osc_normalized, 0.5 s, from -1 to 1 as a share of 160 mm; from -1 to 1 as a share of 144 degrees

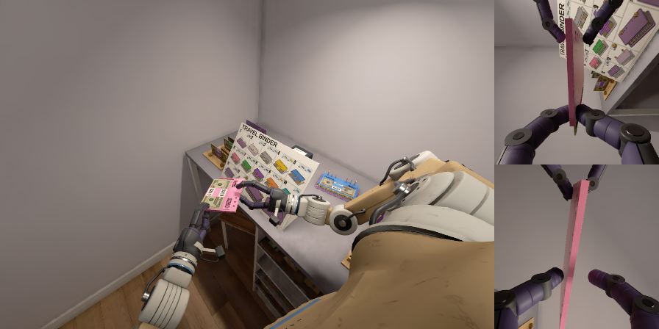R 401 -302 228, 84 55 3, 3 -9 100, 25, tips 0 -22 146, 0 20 146. L 410 -185 229, 66 -75 -9, -11 2 -99, 0, tips 0 5 144, 0 -8 146. Base. Head -40 39. Camera 79 -59 670, 59 -50 -63, -65 -76 0

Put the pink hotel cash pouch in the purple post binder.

[-0.112, -0.060, 0.002, -0.014, 0.017, 0.010, 0.62, 0.000, 0.000, 0.000, 0.000, 0.000, 0.000, 0.000, -0.004, 0.001, 0.084, -0.095, -0.009, 1.00, 0.000, 0.000, 0.000, 0.000, 0.000, 0.000, 0.000, 0.000, 0.000, 0.000, 0.000]
